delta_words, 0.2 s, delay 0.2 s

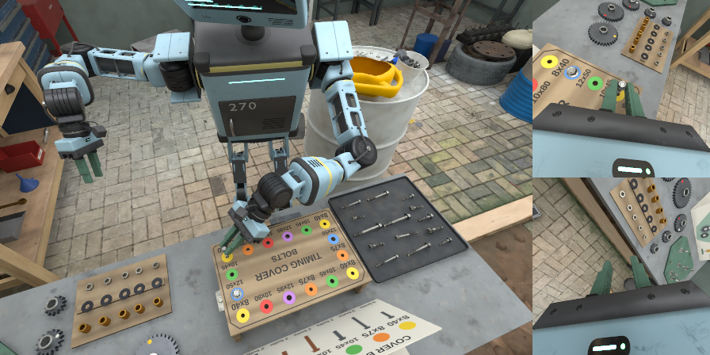R -514 571 494, 5 90 -42, -7 -42 -90, 33. L -122 667 314, -63 64 -43, -56 0 83, 15. Base. Camera 838, -2 77 64, 100 2 0

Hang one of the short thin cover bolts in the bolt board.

R right 0 L right 1 down 21 tipleft 1 close 15 B500500500
